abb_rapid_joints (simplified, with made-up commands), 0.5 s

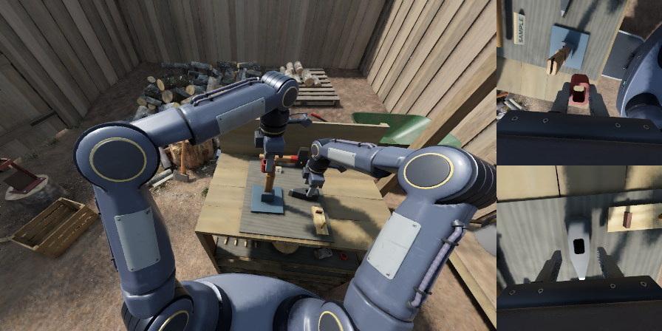R joints -1 37 5 88 -27 60 -72, 519 -205 76, 0 0 -100, -100 -1 0, 58. L joints -28 32 20 70 -25 95 -31, 428 -12 296, 0 1 -100, -98 -18 0, 28. Torso joints 508. Base. Camera 54 8 664, 70 8 -71, 11 -99 0
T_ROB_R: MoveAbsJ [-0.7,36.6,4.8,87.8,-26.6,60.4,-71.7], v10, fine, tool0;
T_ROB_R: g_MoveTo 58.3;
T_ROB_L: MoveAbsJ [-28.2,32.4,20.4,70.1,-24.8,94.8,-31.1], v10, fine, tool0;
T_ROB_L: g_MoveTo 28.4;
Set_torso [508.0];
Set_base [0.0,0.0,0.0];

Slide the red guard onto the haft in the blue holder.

T_ROB_R: MoveAbsJ [-0.7,36.5,4.8,87.9,-26.6,60.4,-71.7], v10, fine, tool0;
T_ROB_L: MoveAbsJ [-29.2,42.3,20.6,53.0,-28.6,101.3,-43.6], v150, fine, tool0;
T_ROB_L: g_MoveTo 0.4;
Set_base [-0.1,-0.1,0.0];
